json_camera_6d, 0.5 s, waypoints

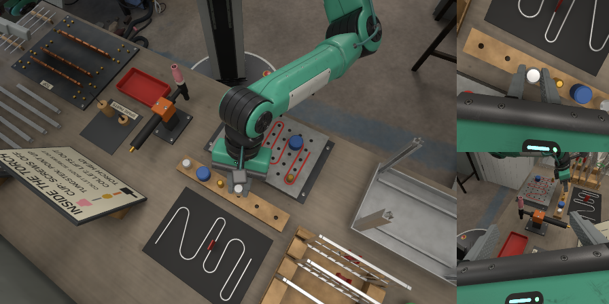R -358 -261 499, 90 35 27, -14 81 -57, 110. L 23 83 586, -3 73 69, -96 -22 18, 23. Camera 1454, -9 -39 -92
{"right": {"position": [-0.358, -0.261, 0.499], "rotation": [0.419, -0.476, -0.773, -0.143, 0.806, -0.574], "gripper": 0.110}, "left": {"position": [0.023, 0.083, 0.586], "rotation": [-0.282, 0.651, -0.705, -0.959, -0.216, 0.185], "gripper": 0.023}}

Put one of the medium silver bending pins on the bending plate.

{"right": {"position": [-0.358, -0.261, 0.499], "rotation": [0.421, -0.476, -0.772, -0.143, 0.806, -0.575], "gripper": 0.110}, "left": {"position": [0.089, 0.007, 0.589], "rotation": [-0.212, 0.665, -0.716, -0.977, -0.143, 0.157], "gripper": 0.000}}
